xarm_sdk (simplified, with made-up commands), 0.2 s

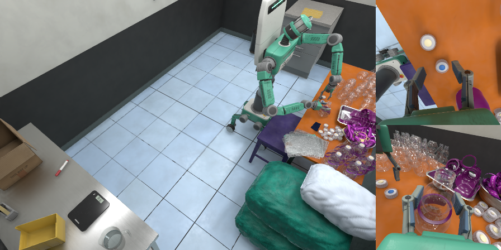R 594 -39 106, 72 67 -21, 68 -73 0, 62. L 534 137 60, 0 1 -100, 100 -9 0, 58. Base. Camera 557 -1929 1602, -42 49 -77, 78 63 -2
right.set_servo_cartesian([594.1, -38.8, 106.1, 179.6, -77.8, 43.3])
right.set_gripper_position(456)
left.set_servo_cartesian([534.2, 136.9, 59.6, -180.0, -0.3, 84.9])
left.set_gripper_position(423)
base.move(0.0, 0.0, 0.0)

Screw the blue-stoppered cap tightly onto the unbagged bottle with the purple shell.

right.set_servo_cartesian([594.5, -38.9, 105.5, 179.4, -77.8, 43.4])
right.set_gripper_position(387)
left.set_servo_cartesian([537.5, 117.3, 58.1, -179.9, -0.2, 85.0])
base.move(0.1, 0.0, 0.0)
